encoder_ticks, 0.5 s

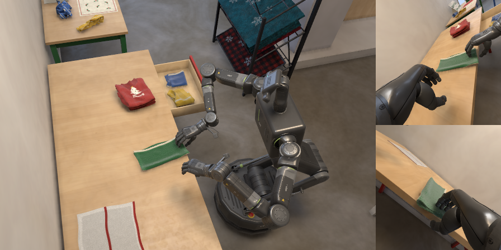R joints 91 42 -107 125 2 -66 96, 523 -75 786, 45 13 -89, 85 24 46, 39, tips 15 20 124, 21 74 125, 4 74 125, -12 75 122, -27 78 109. L joints 85 62 -63 114 82 -55 9, 527 182 922, 17 -17 -97, -71 66 -24, 39, tips 15 -20 124, 21 -74 125, 4 -74 125, -13 -75 122, -28 -77 109. Torso joints 173. Base. Camera 788 1008 2383, -16 -60 -78, -98 18 6
3081,2531,832,3469,2069,1298,3136,39,15,20,124,21,74,125,4,74,125,-12,75,122,-27,78,109,3015,2757,1336,3350,2983,1422,2149,39,15,-20,124,21,-74,125,4,-74,125,-13,-75,122,-28,-77,109,173,0,0,2048

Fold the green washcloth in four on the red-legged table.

3003,2542,826,3478,1869,1266,3193,32,15,24,124,21,71,125,4,71,125,-12,70,122,-27,71,109,3015,2757,1336,3350,2984,1422,2148,40,15,-20,124,21,-74,125,4,-74,125,-13,-75,122,-28,-77,109,173,0,0,2048
